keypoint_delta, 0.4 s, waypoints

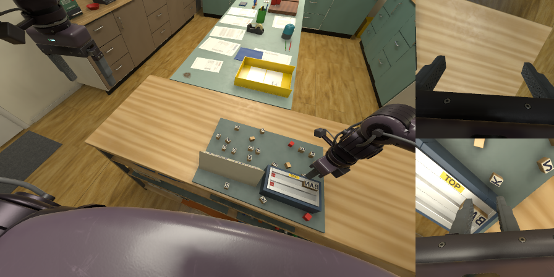R 388 546 211, 0 100 0, 89 0 45, 33. L -320 263 374, 0 100 0, -98 0 19, 110. Base. Camera 659, 0 83 56, 100 0 0

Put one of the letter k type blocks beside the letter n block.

R519536520494500530505500473 L500500500500499500500499500 B500500500
